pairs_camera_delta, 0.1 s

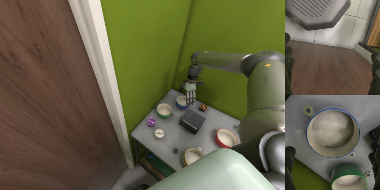R 311 11 853, 0 69 72, 26 70 -67, 126, tips 0 -73 145, 23 71 147, 0 71 147, -23 71 147. L -226 588 519, 9 82 56, -52 52 -68, 126, tips 0 76 145, 23 -74 147, 0 -74 147, -23 -74 147. Base. Head -24 46. Camera 1537, 0 -70 -72

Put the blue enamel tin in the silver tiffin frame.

R: position x=+1 y=+1 z=-2 rotation rx=-0.1 ry=+0.1 rz=+0.0 grip=+1 thumb thumb_x=+0 thumb_y=+0 thumb_z=+0 index index_x=+0 index_y=+0 index_z=+0 middle middle_x=+0 middle_y=+1 middle_z=+0 ring ring_x=+0 ring_y=+1 ring_z=+0 | L: position x=+0 y=+0 z=+0 | base forward=+0 left=+0 turn_left=+0.0 | head pan=+0.1 tilt=+0.0
